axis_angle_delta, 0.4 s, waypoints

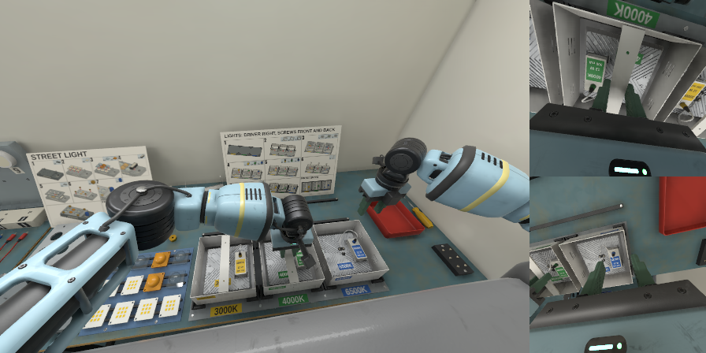R 405 -388 187, 0 0 -100, 0 -100 0, 46. L 354 -121 82, 1 -1 -100, 2 100 -1, 26. Base. Head -8 42. Camera 110 -11 639, 74 -10 -67, -14 -99 0

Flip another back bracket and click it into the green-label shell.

right position: 0.0 0.0 0.0
left position: 0.1 0.0 -0.9; gripper: 0.0
base: 0.0 0.0 0.0
head: -0.1 -0.1
